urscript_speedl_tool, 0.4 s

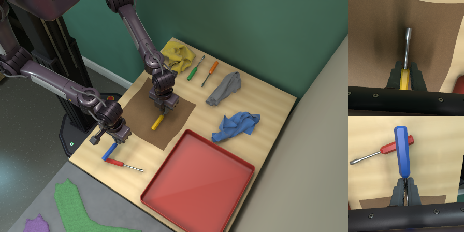R -189 1075 488, -1 100 0, -84 0 54, 6. L -18 1118 647, 1 100 0, 85 -1 -53, 16. Base. Camera 1957, 2 88 48, 100 -2 0

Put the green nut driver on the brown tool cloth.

speedl(in_tool([-0.083, -0.014, 0.000, 0.00, 0.00, 0.00]), a=5) # right
rq_move(255) # right
speedl(in_tool([0.090, 0.000, -0.071, 0.01, 0.06, 0.00]), a=5) # left
rq_move(207) # left
set_base([0.000, 0.000, 0.000])
